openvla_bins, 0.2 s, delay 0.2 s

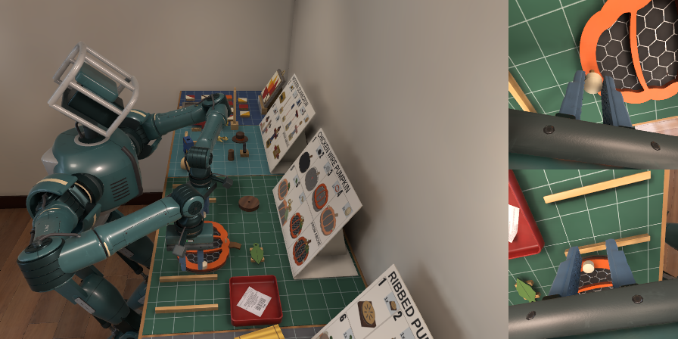R -160 244 987, -4 83 55, -99 3 -11, 30. L -164 138 1228, -3 83 56, -41 50 -76, 21. Base. Camera 863, 4 -83 -55

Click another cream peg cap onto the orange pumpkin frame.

128 128 128 128 128 128 71 127 133 132 127 128 130 0 128 128 128
